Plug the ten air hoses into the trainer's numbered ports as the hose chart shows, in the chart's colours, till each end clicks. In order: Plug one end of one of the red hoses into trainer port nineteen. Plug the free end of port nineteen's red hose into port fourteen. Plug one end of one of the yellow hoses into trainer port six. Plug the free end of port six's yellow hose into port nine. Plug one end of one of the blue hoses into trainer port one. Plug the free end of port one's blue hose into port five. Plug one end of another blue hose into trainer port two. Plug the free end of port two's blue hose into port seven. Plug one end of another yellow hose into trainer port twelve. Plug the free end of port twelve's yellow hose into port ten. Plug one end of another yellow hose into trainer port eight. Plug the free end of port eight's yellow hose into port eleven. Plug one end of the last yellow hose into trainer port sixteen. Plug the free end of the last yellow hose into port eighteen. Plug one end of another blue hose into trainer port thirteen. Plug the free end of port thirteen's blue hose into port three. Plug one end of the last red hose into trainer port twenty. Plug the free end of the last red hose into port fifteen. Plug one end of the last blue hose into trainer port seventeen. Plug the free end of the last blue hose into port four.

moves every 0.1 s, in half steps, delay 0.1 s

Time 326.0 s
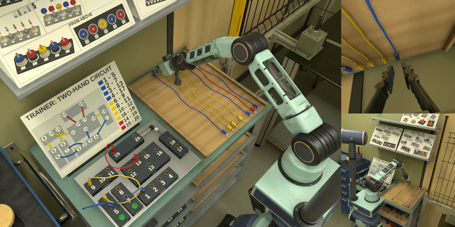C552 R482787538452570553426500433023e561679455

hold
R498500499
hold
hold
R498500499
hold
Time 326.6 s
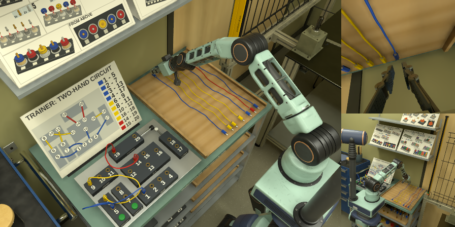C552 R481787539451569553427501432023e561681455

hold
R499500498
hold
hold
R501518498
R503536495499500498500
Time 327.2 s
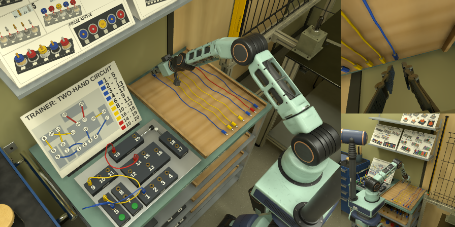C552 R481787538451569553427500432023e561681455

R503540497
R502530499
R502518499
hold
hold
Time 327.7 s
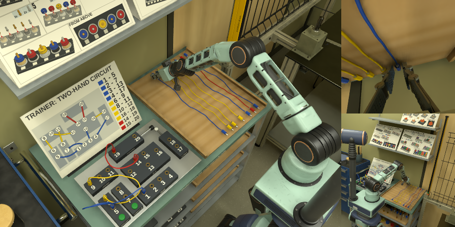C552 R481795538452570553427501432023e561686458

R500502500500500500477
hold
hold
hold
hold
hold
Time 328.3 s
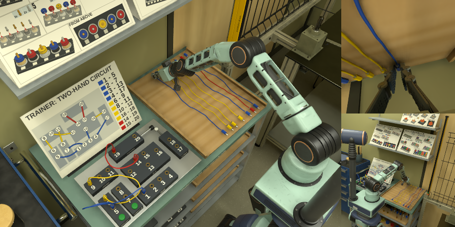C552 R481795538452570553427501432013e561686458

R500500500
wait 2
R503478497498502501500
R506450490
R509418479492506500500
R513406463483510498500
